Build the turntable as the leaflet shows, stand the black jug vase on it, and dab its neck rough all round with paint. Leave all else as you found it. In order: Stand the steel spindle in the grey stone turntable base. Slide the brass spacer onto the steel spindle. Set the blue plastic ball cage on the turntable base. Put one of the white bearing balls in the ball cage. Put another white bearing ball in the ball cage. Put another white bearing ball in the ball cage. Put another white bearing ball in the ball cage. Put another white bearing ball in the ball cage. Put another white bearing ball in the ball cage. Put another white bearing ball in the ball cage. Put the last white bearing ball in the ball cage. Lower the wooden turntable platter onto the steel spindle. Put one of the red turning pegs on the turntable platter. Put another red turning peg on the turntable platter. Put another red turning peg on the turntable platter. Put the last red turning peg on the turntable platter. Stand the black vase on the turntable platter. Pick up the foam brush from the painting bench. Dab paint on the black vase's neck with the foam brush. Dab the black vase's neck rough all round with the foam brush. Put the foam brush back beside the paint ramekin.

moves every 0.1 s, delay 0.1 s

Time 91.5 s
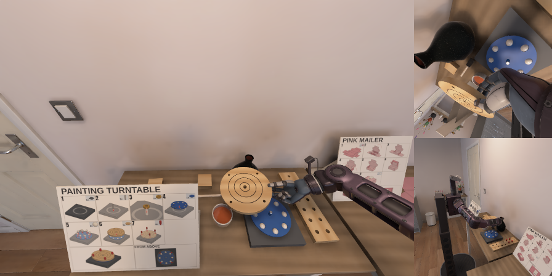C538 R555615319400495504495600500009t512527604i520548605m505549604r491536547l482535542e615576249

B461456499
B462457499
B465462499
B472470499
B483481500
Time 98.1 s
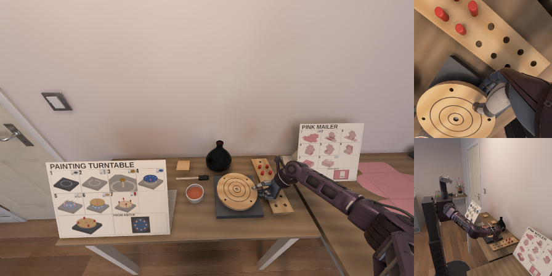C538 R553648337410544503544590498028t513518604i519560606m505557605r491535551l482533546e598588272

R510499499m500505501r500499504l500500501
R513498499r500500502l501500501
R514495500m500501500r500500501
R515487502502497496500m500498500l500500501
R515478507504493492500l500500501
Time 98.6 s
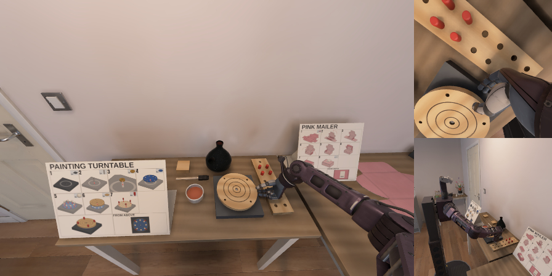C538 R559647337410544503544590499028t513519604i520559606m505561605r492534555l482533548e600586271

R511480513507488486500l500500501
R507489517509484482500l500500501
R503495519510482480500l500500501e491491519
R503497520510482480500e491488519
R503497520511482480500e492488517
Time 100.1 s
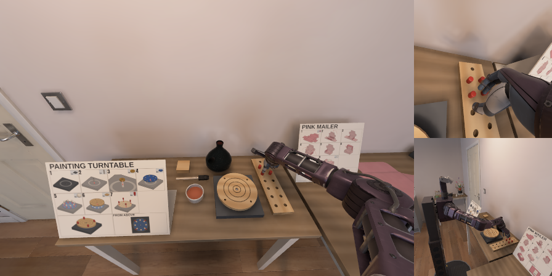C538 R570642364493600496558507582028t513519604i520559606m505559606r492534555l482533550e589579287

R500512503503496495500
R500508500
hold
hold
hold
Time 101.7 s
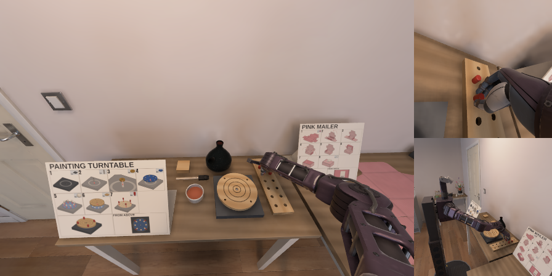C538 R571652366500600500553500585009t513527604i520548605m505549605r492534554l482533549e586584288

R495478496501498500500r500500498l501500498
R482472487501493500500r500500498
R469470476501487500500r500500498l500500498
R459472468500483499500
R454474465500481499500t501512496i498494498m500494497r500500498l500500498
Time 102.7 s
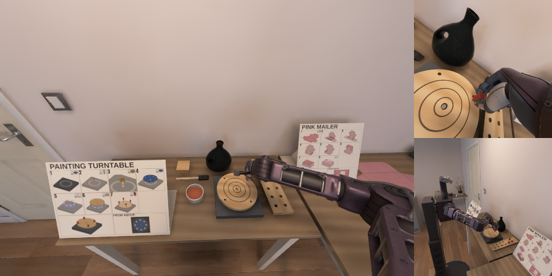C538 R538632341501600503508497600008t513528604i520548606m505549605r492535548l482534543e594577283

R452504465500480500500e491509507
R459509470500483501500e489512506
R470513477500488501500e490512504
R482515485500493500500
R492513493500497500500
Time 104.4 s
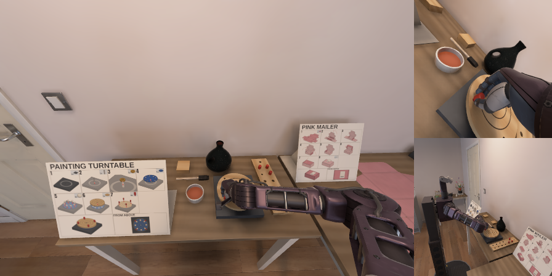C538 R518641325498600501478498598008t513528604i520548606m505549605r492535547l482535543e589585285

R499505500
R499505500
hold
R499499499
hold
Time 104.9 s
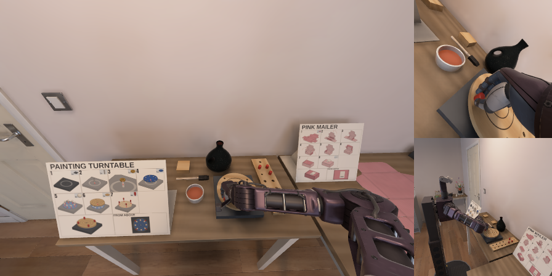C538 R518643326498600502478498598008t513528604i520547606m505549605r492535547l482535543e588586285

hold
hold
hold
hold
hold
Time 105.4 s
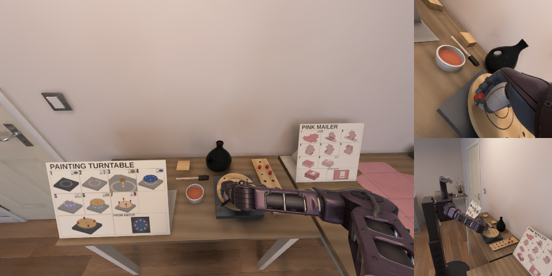C538 R518643326498600501478498598008t513528604i520548606m505549605r492535547l482535543e588586285

hold
R499500500500498500500t501511497m500494498r500501499
R499500500500497500500t501505499i499497499m500497499
R500499499t500499500i500501500m500501500r500499500
R500497499t500498500i500503500m500503500r500499501
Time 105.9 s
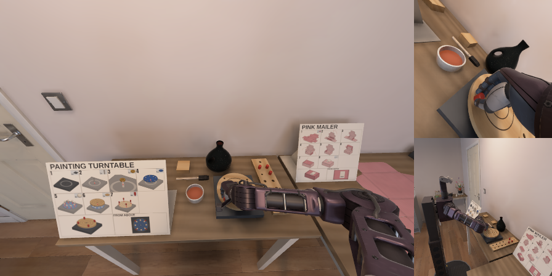C538 R517643326498600501476498597009t513527604i520548606m505549605r492536547l482535543e589585285

R501488501500502500500t500496500i500505500m500505500
R506480506500504500500t500491500i501512500m500509500r500500502l500499503
R520484520500508499500t500493500i500510500r500499505
R535493534500511499500t500497500i500506500r500499504l500498505
R543499542500512500500i499501500m500501500l500500503
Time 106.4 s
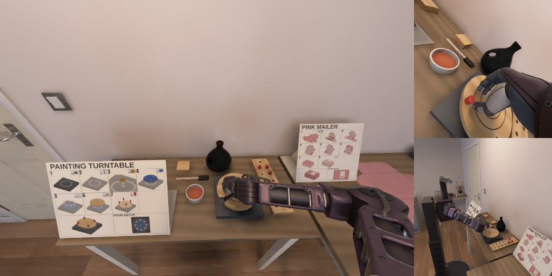C538 R523637331499600501483499599028t512519604i521559606m505559605r492534551l482534545e592581284

R545501543500513500500r500500502l500500502e508490496
R545502543500513499500l500500501e504490500
R544502543500513499500r500500503l501499502
R544503543500513499500
R545504543500513499500
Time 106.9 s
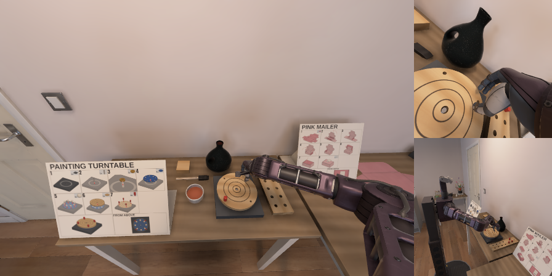C538 R546638354499600500506500600027t512520604i520559606m505559605r492534554l482533549e593577285

R545505542500513500500
R542507540500513500500
R535511533501511499500
R526514526501508499500
R514515514
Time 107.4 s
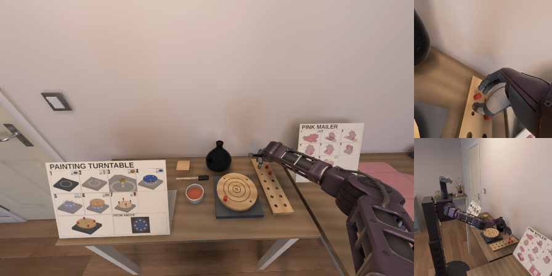C538 R567642373499600500527500596027t512520604i520559606m505559605r492534555l482533550e584580291

R505513505500502499500
R500508500
hold
hold
hold
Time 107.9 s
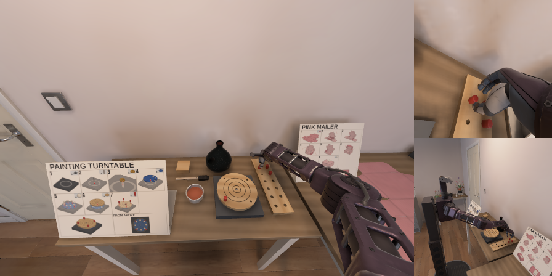C538 R570647376500600500530500596027t512520604i520559606m505559605r492534555l482533550e582582292

R499505499t500504501i500493500m500495500
R499510499t500504501
R499513499t500505500i500493500m500495500
R498512499501500500500t500507500i500493500m500494500
Ri500493500m500495500
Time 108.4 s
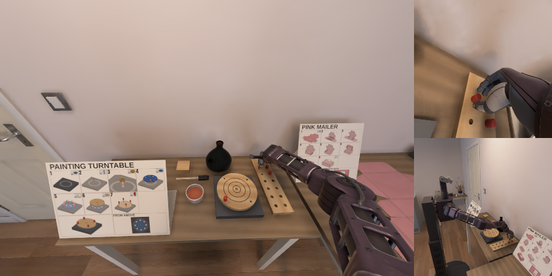C538 R570651376500600500530500596016t513524605i520552606m505554606r492534555l482533550e580584292

R499502498t500506500i500493500m500494500
Rt500504499i500497499m500498499
Rt501510497i499495498m500496498r500500499l500500499
Rt501515494i498493496m500494496r500500497l500500498
R499498499t502516494i498492496m500492496
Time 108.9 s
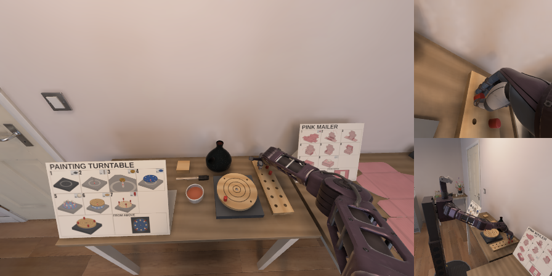C538 R570652376500600500530500596009t513528605i520548606m505551606r492534555l482533549e580585292

R498488499t501516494i498491496m500491496l501500498e505491501
R494478497i498491497r499500498l501500498
R479474489r499500498
R461475481
R449476476501500500500i498493497r500500498l500500498
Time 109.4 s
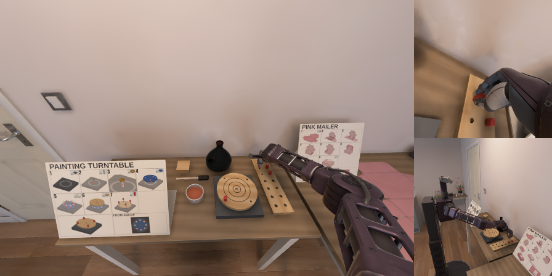C538 R565644374500600501530499596007t513529604i520546605m505551605r491534551l483533546e584580291

R445479474
R444483473501500500500e494498505
R443486473r500501498l500501499e488499509
R443489473e483497513
R445493474500499499500e479490517
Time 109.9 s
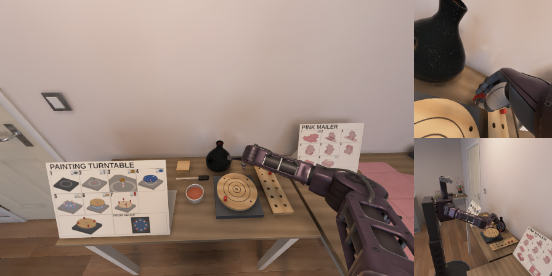C538 R538636361500600502530498595007t513529604i520546605m505551605r492534549l482533544e580579294

R453499478501500499500e477487518
R464505482r500501499l500501499e479489515
R478510489500500500500e484495510
R490511494e490497506
R497507498
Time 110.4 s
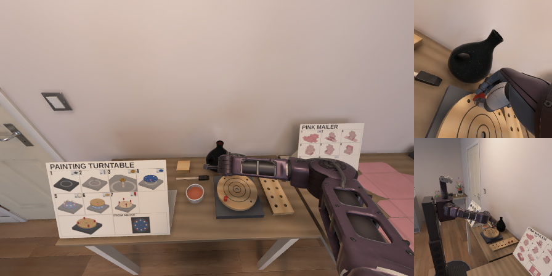C538 R520637352501600504530496595007t513529604i520546605m505551605r492535547l482535543e572575301

hold
hold
hold
R499500500499500500500
R498500501498500499500e496495503
R498501501497500499500e495493504
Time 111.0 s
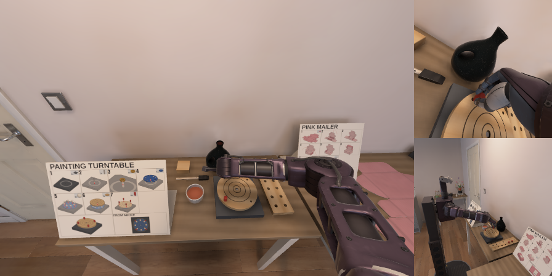C538 R519639352501600502529497596007t513529604i520546605m505551605r492535547l482535543e570574301

R498503500e495497503
R498505499e498499501
R499506499e498499501
R500505499
R499505499
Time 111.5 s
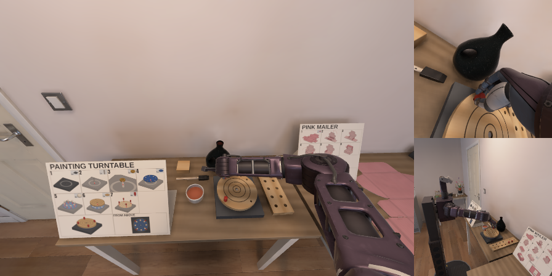C538 R519641352502600500529499596007t513529604i520546605m505551605r492535547l482535543e569573302

R499506499
R499505499
hold
R499499499
hold
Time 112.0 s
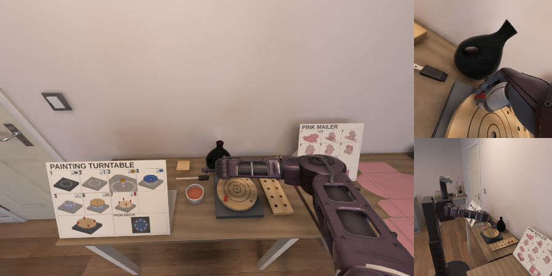C538 R519643352502600500529499596007t513529604i520546605m505551605r492535547l482535543e568574302

hold
hold
hold
Rt502515495i498493498m499490496r500501500
hold
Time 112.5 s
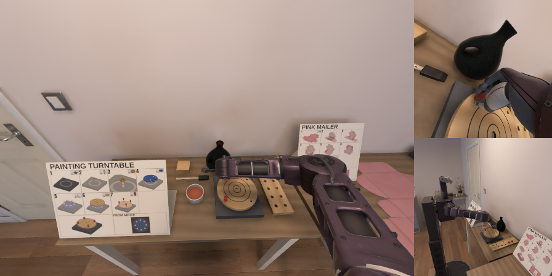C538 R519643352502600500529499596007t513529604i520546605m505551605r492535547l482535543e568574302

hold
R500500499500499500500t502513496i499494498m500492497
R500500499500498500500t501506499i500497499m501497499
R500499499t500499500i500501500m500501500
R500497499t499497500i500503500m500503500
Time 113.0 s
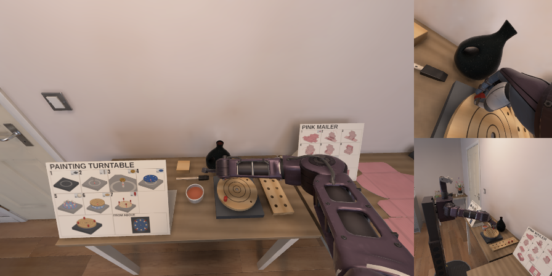C538 R519643352502600500528499596008t513528605i521547606m504550606r492536547l482535543e569574302

R502487500500502500500t499496500i499505500m500505500e502485502
R509478502501504500500t499491499i501513499m500510499r500498502l500500501e503470504
R529478506501509500500t500493500i500511500m501507500r500499503l500498505e514470498
R551485510500513500500t500496500i500507500m501503500r500499503l500499504e525480490
R563492513499515501500i499501500r500499506l500499502
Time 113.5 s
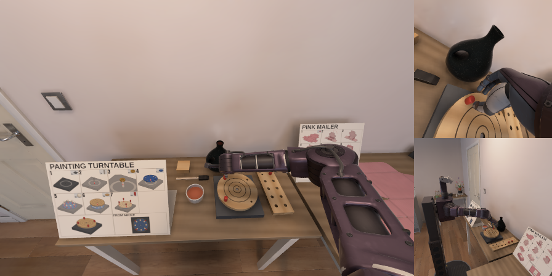C538 R527635354502600501536499593027t513519605i521559605m505560605r492535550l482533546e575563301

R565496514500516501500l500500501
R564501514500516500500l500500501
R564504514500515500500e518500487
R563509513500515500500l501500503e513506490
R561513513501515500500r500500501
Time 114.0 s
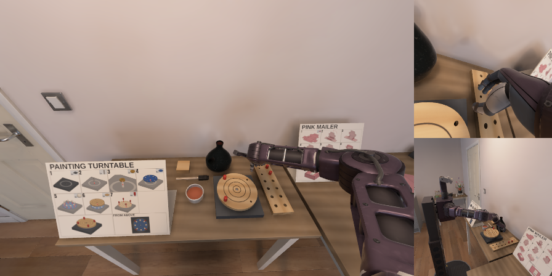C538 R561636362500600500560500580027t513519605i520559605m505559605r492534555l481533548e586564294

R551519510501513500500
R539521508501510500500
R522520504
R508515501500502499500
R501507499
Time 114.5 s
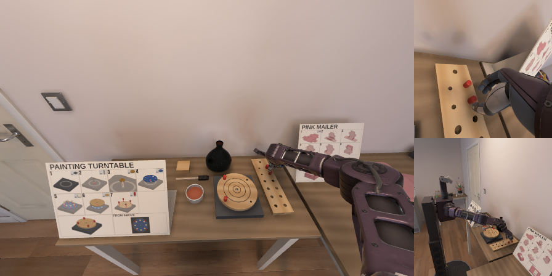C538 R581646366499600500573500568027t513519605i520559605m505559605r492534556l482533550e585571293

R499502499
hold
hold
hold
R498504499t500506500i500495500m500495500
R498510499
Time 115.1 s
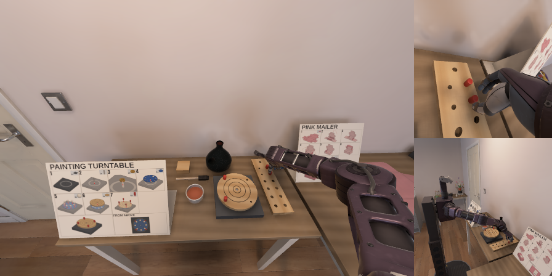C538 R581648367500600500573500568025t513520605i520558605m505558605r492534556l482533550e584572293

R498513499t500506500i500495500m500495500
R499511499t500505500i500495500m500495500
R499507499t500505500i500495500m500495500
Rt500505500i500494500m500495500
Rt500501500i500494500m500499500
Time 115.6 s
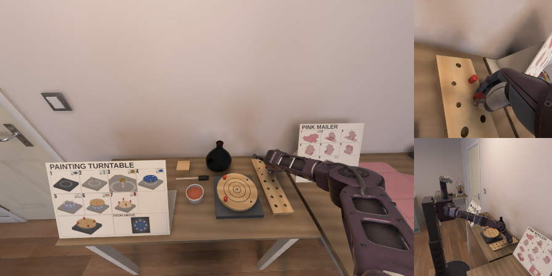C538 R581652367500600500573500568011t513527605i520551606m505551606r492534556l482533550e583575294

Rt500505498i500498499m500498499
Rt501511496i499496498m500495497r500500498l500500498
R499498499t502517494i498494497m499493496
R498488498i498493497r500500497
R495478495501498500500m500493497l501500498
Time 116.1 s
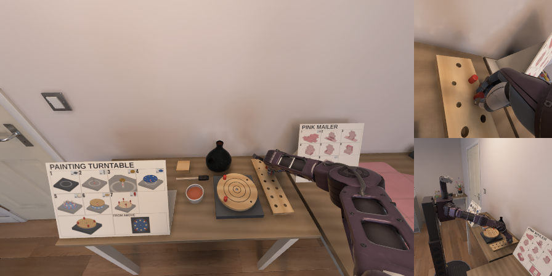C538 R581651366500600500573500568008t513529604i520550605m505550605r492534554l482533549e583574293

R484473482501491500500i499492497r500500498e522479488
R472475467501483500500r500500498l500500498e528478481
R465478458500479500500r500500498l500500498
R461479455500477500500
R460483454501476499500r500500498l500500498
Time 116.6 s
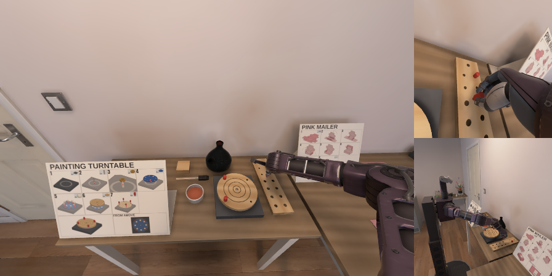C538 R568639351500600502551498586008t513529604i521550605m506550605r492534551l482533546e596565284

R459486453501475499500
R459490452500475500500e513494484
R460494454500476500500r499501498l500501499
R465500461500479500500
R473506470500484500500
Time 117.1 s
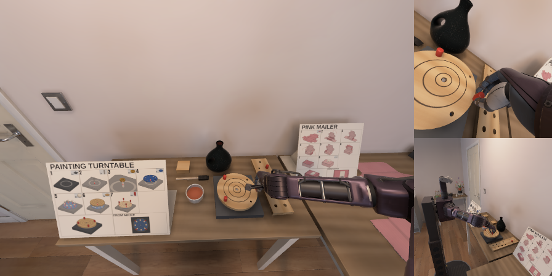C538 R549635329501600504512496599008t513529604i521550605m506550605r492534548l482534544e602564277

R484510482500491500500
R492511491500496500500
R497508497r500501499l500501499
R499504499499499500500
R499500500
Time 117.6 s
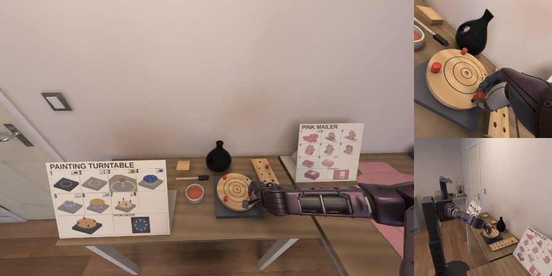C538 R544639324500600504504496600008t513529604i521550605m506550605r491535547l482535543e601566277

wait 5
R499500500
hold
hold
hold
R500500499
R500500498498500501500
R500502498
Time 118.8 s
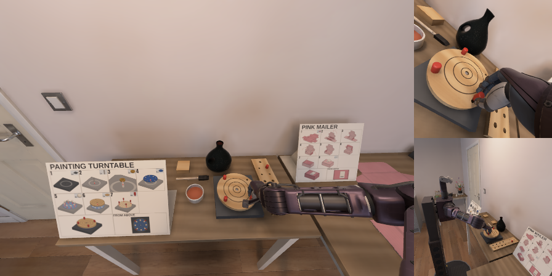C538 R545639324500600503503497600008t513529604i521550605m506550605r491535547l482535543e601566277

R500503499
R500505499
R499506500
R499506500
R499506500
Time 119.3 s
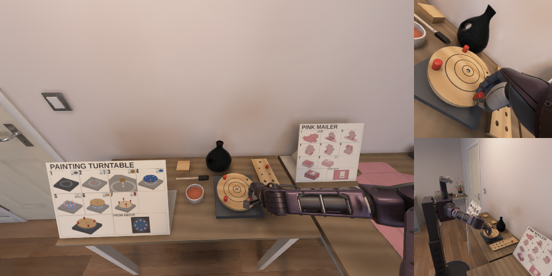C538 R545641324499600501503499600008t513529604i521550605m506550605r491535547l482535543e601567277

R499506499
R499505499
hold
R499499500
hold
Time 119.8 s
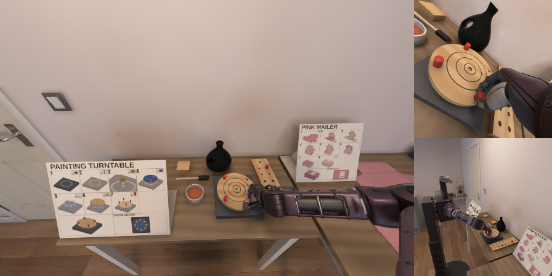C538 R545643324499600502503498600008t513529604i521550605m506550605r491535547l482535543e601568278

hold
hold
hold
hold
hold
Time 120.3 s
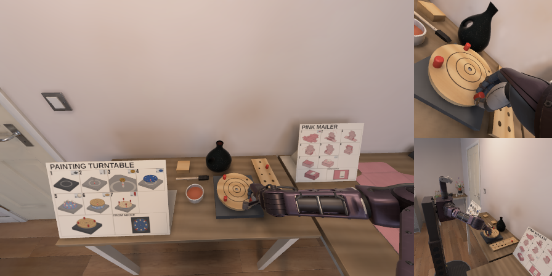C538 R545643324499600501503499600008t513529604i521550605m506550605r491535547l482535543e601568278

R500500499500499500500t501507498i499496499m499496499
R500500499500498500500t501500500i500499500m500499500
R499499499t500498500i500502500m500502500
R499497500t500496500i500504500m501504500
R501487503500501500500t499492500i500509500m500509500r500500501l500500501
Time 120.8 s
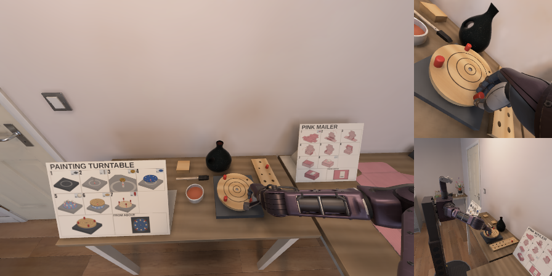C538 R545642323499600501502499600013t513527605i521552605m506552605r491535547l482535543e601568277

R505478509500502500500t499492500r500499505l500498504
R517479526t500495500i499505500m499504500r500499504l500499503
R528486543i499501500l501498504
R536492553r500500502l500500502e498488504
R537496555e493490511
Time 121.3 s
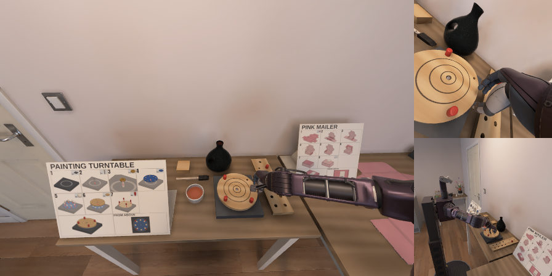C538 R555635339499600501503499600027t513519605i520559606m505559605r492534552l482533547e602562276

R537500556500501499500r500500502l500500501
R536504556r500500502l500500501
R536510554500500499500
R534514551r500500502l501500501
R529518544
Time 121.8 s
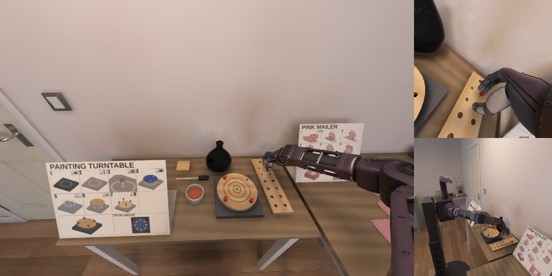C538 R574638367499600500504500600027t513519605i520559606m505559605r492534554l482534549e593562288

R522521534
R512521519l500499501
R505518507
R500510500
hold
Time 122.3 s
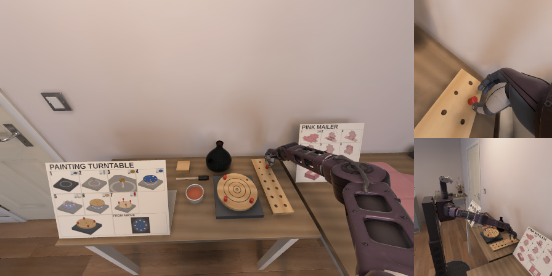C538 R581647377500600500504500600027t513519605i520559606m505559605r492534555l482533550e583572294

hold
hold
R499500499
hold
R499502498t500506500i500494500m500495500
R499507498
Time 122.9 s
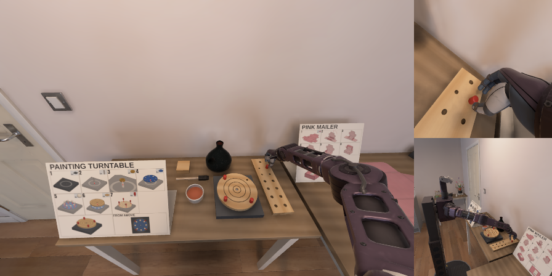C538 R581647377500600500504500600027t513519605i520559606m505559605r492534555l482532550e583573294

R499511498i500494500m500495500
R499513498t500505500i500494500m500495500
R499510498t500505500i500494500m500495500
Rt500505500i500494500m500495500
Rt500502499i500498499m500499499
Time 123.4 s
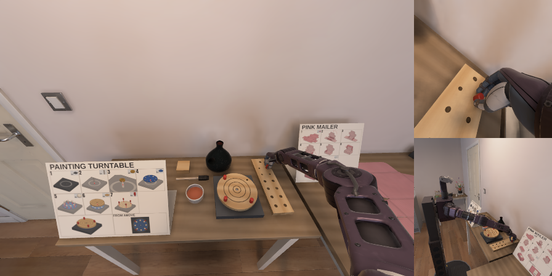C538 R581653377500600500504500600011t513527605i520550606m505551606r492534555l482532550e581577294

Rt500507497i499496498m500497498r500500499l500500499
Rt501513495i498494497m500494497r500500497l501500498
Rt501515495i498493498m500493497
R498493499i499493498l501501498
R497483498r500500498l501500498e507484501
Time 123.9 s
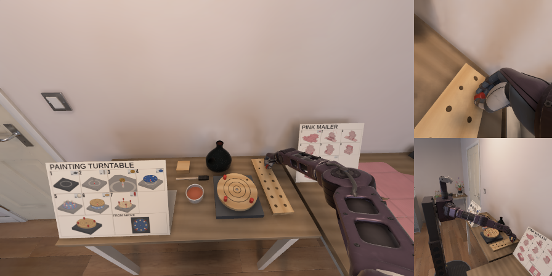C538 R581653377500600500504500600008t513529604i520548606m505551605r492534553l482533548e581576294

R489477491r500500498e515474497
R474479479i498493497r500500498l500500498e522472489
R461482469e524476484
R455482465501500500500m500493497r500500498l500500498
R453481464
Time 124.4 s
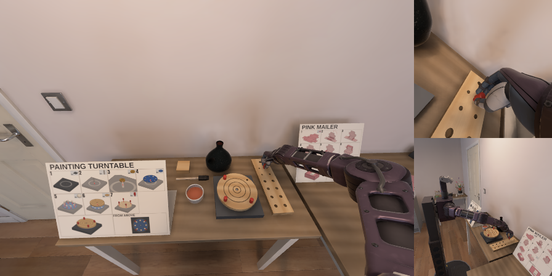C538 R570643368500600501504499600008t513529604i520548605m505551605r492534550l482533545e590565289

R452481464502500500500
R455485466r500501498l500501499
R462492471
R473499480500500501500
R485506489
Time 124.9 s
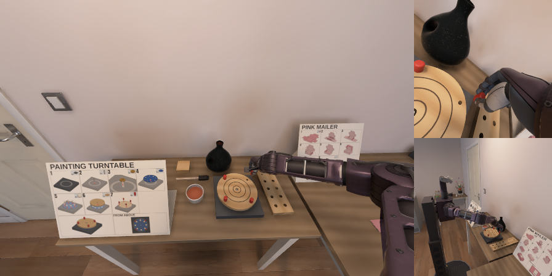C538 R549636352501600503504497600008t513529604i520548605m506551605r492535548l482534544e594564287

R493508495e497501503
Re498500502
R499501499
hold
hold
